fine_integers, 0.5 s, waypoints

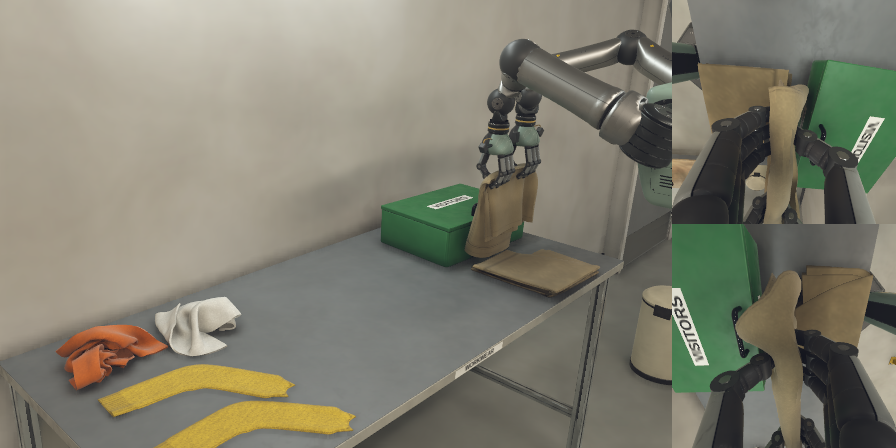R 576 -154 285, 0 0 -100, -100 1 0, 9, tips 0 -12 143, 23 12 145, 0 14 146, -23 12 146. L 577 -4 283, 0 -1 -100, 100 0 0, 6, tips 0 11 142, 23 -10 145, 0 -13 146, -23 -10 145. Base. Camera -393 1665 814, 65 -68 -34, -72 -70 2
57639,-15371,28472,-22039,22352,54,878,0,-1198,14317,2303,1169,14530,0,1450,14614,-2303,1193,14558,57723,-441,28290,22131,22152,-70,632,0,1083,14237,2303,-991,14518,0,-1319,14590,-2303,-1035,14507,0,0,0

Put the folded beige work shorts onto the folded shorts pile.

57591,-15698,28477,-21907,22370,29,0,0,-105,13820,2303,782,14411,0,693,14375,-2303,786,14337,57629,-760,28356,22143,22157,-39,0,0,201,13840,2303,-580,14350,0,-718,14357,-2303,-614,14337,-7,-141,-6
